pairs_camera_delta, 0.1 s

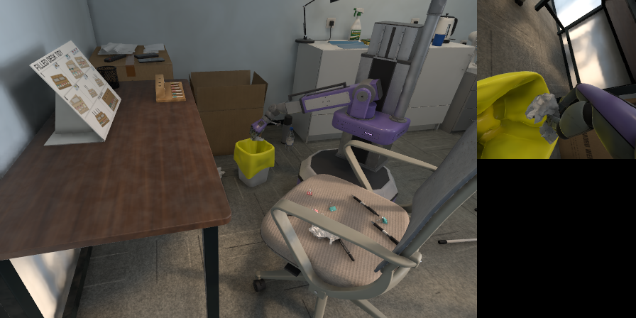R 107 -145 1923, -35 62 70, -64 39 -67, 0, tips 22 45 121, 20 62 123, 5 49 124, -12 50 120, -27 52 107. Base. Camera 1229, 3 -85 -52

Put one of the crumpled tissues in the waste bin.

position x=+0 y=+9 z=+5 rotation rx=+0.2 ry=+0.1 rz=+0.1 thumb thumb_x=-4 thumb_y=+19 thumb_z=-10 index index_x=+0 index_y=-12 index_z=-3 middle middle_x=+0 middle_y=-9 middle_z=-5 little little_x=+0 little_y=+0 little_z=+0 | base forward=+0 left=+0 turn_left=+0.0
